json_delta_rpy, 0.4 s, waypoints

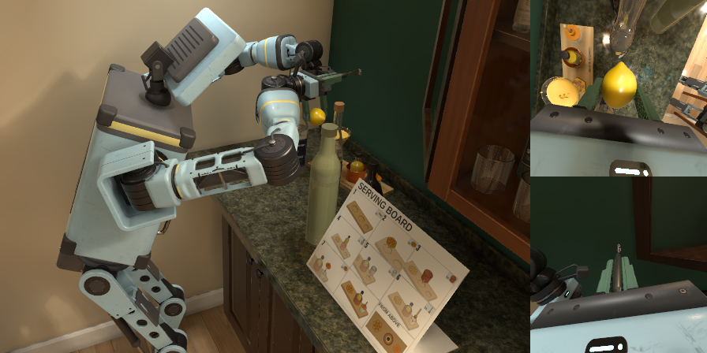R 601 50 1337, 95 32 5, 32 -95 8, 13. L 587 175 1159, 11 -29 -95, -94 -34 0, 56. Base. Camera 145 -1387 1891, 15 84 -52, 99 -16 2

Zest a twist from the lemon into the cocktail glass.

{"right": {"position": {"x": 30.2, "y": -54.7, "z": 46.0}, "rotation": {"roll": 16.6, "pitch": 1.4, "yaw": -3.9}, "grip": 0.00}, "left": {"position": {"x": -68.5, "y": -58.4, "z": -41.5}, "rotation": {"roll": 8.6, "pitch": -0.1, "yaw": -11.7}, "grip": 0.45}, "base": {"forward": -0.4, "left": 0.1, "turn_left": 0.0}}
